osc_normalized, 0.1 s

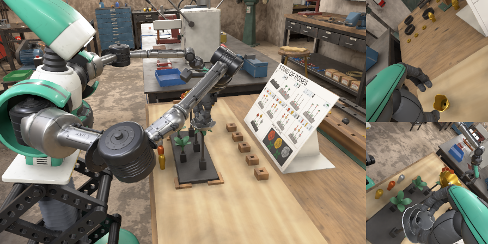R 501 -109 226, -1 3 -100, -25 97 3, 30, tips 16 25 124, 24 70 126, 6 69 125, -10 42 59, -22 41 53. L 651 465 88, 0 0 -100, -100 -6 0, 43, tips 15 -18 125, 24 -76 126, 6 -76 125, -10 -40 66, -21 -39 59. Base. Camera 360 -895 598, 9 89 -44, 99 -12 -4

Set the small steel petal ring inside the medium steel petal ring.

[0.000, 0.000, 0.000, 0.000, 0.000, 0.000, 0.69, -0.002, -0.010, 0.004, 0.000, 0.000, 0.000, 0.000, 0.000, 0.000, 0.000, 0.000, 0.000, 0.000, 0.000, 0.000, 0.003, -0.001, -0.016, 0.000, -0.007, 0.049, 0.10, 0.000, 0.000, 0.000, 0.000, 0.000, 0.000, 0.000, 0.000, 0.000, 0.000, 0.000, 0.000, 0.000, 0.000, 0.000, 0.000, 0.000, 0.000]
